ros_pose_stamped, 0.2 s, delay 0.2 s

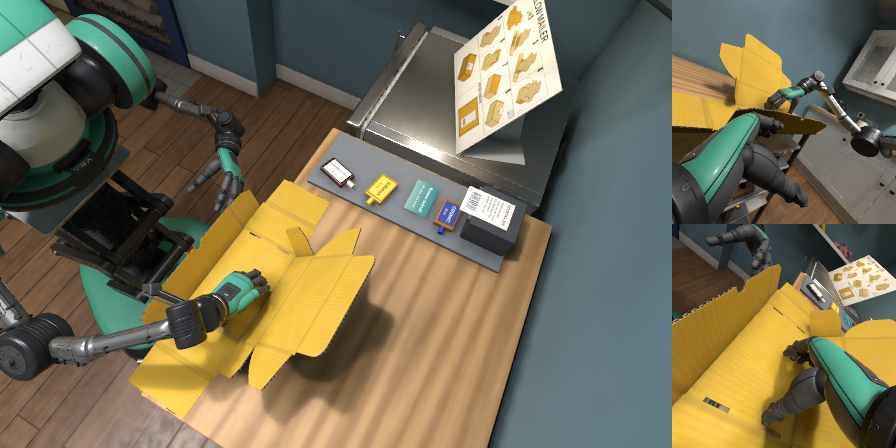R 548 -65 866, 1 3 -100, 2 100 3, 92, tips 15 -6 125, 21 100 125, 4 101 125, -12 101 121, -28 100 105. L 344 105 885, -12 -94 -31, -93 21 -29, 96, tips 15 12 123, 21 -106 124, 4 -106 125, -13 -107 122, -28 -105 102. Base. Camera 815 -237 1724, -17 45 -87, 88 46 6
right_pose: {position: {x: 0.5481, y: -0.0653, z: 0.8659}, orientation: {x: 0.012, y: 1.000, z: 0.013, w: 0.005}}
right_gripper: {position: 0.0917}
right_thumb: {thumb_x: 0.0153, thumb_y: -0.0061, thumb_z: 0.1248}
right_index: {index_x: 0.0210, index_y: 0.1003, index_z: 0.1254}
right_middle: {middle_x: 0.0039, middle_y: 0.1008, middle_z: 0.1254}
right_ring: {ring_x: -0.0122, ring_y: 0.1010, ring_z: 0.1214}
right_little: {little_x: -0.0278, little_y: 0.0996, little_z: 0.1048}
left_pose: {position: {x: 0.3442, y: 0.1047, z: 0.8850}, orientation: {x: 0.436, y: -0.681, z: 0.452, w: 0.377}}
left_gripper: {position: 0.0960}
left_thumb: {thumb_x: 0.0152, thumb_y: 0.0121, thumb_z: 0.1231}
left_index: {index_x: 0.0212, index_y: -0.1060, index_z: 0.1241}
left_middle: {middle_x: 0.0043, middle_y: -0.1062, middle_z: 0.1249}
left_ring: {ring_x: -0.0126, ring_y: -0.1069, ring_z: 0.1217}
left_little: {little_x: -0.0283, little_y: -0.1051, little_z: 0.1018}
base: {forward: 0.0000, left: 0.0000, turn_left: 0.000}

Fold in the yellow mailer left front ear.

right_pose: {position: {x: 0.5473, y: -0.0663, z: 0.8496}, orientation: {x: 0.008, y: 1.000, z: 0.008, w: -0.004}}
right_gripper: {position: 0.0767}
right_thumb: {thumb_x: 0.0152, thumb_y: 0.0024, thumb_z: 0.1267}
right_index: {index_x: 0.0210, index_y: 0.0950, index_z: 0.1264}
right_middle: {middle_x: 0.0039, middle_y: 0.0976, middle_z: 0.1257}
right_ring: {ring_x: -0.0123, ring_y: 0.1016, ring_z: 0.1211}
right_little: {little_x: -0.0281, little_y: 0.1011, little_z: 0.1045}
left_pose: {position: {x: 0.3480, y: 0.1533, z: 0.8708}, orientation: {x: 0.427, y: -0.685, z: 0.492, w: 0.326}}
left_thumb: {thumb_x: 0.0150, thumb_y: 0.0120, thumb_z: 0.1231}
left_index: {index_x: 0.0207, index_y: -0.1057, index_z: 0.1245}
left_middle: {middle_x: 0.0039, middle_y: -0.1071, middle_z: 0.1254}
left_ring: {ring_x: -0.0126, ring_y: -0.1067, ring_z: 0.1220}
left_little: {little_x: -0.0283, little_y: -0.1051, little_z: 0.1022}
